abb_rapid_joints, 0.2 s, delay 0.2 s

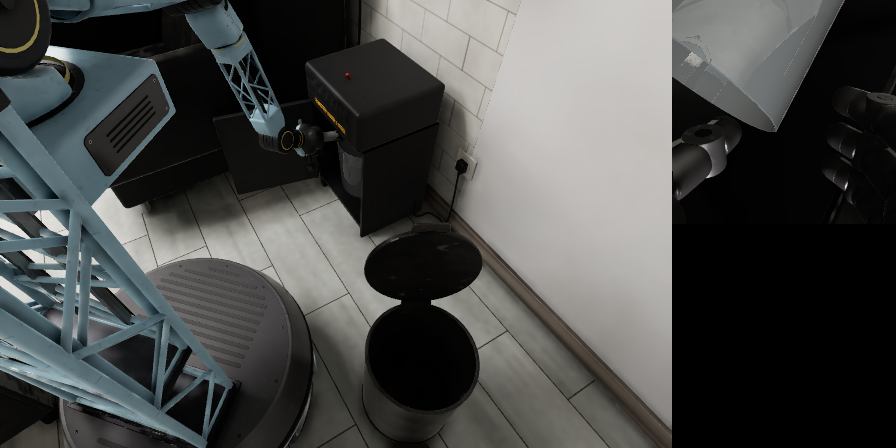R joints -9 103 -14 74 -153 46 68, 824 -116 298, 75 -32 -57, 1 88 -48, 66, tips 0 -46 176, 30 44 178, 0 44 178, -30 44 178. Torso joints 416. Camera -209 -479 1196, 59 20 -78, 28 -96 -3
MoveAbsJ [-8.9,102.9,-13.6,74.4,-153.0,46.2,67.7], vmax, fine, tool0;
g_MoveTo 66.3;
Set_thumb [0.0,-45.5,175.7];
Set_index [30.3,44.2,178.3];
Set_middle [0.0,44.1,178.4];
Set_ring [-30.3,44.0,178.0];
Set_torso [415.5];

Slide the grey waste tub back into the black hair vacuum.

MoveAbsJ [-14.2,101.1,-10.5,83.7,-149.3,52.9,68.1], vmax, fine, tool0;
g_MoveTo 69.7;
Set_thumb [0.0,-47.4,175.7];
Set_index [30.3,45.5,178.3];
Set_middle [0.0,45.5,178.4];
Set_ring [-30.3,45.3,178.0];
Set_torso [414.1];
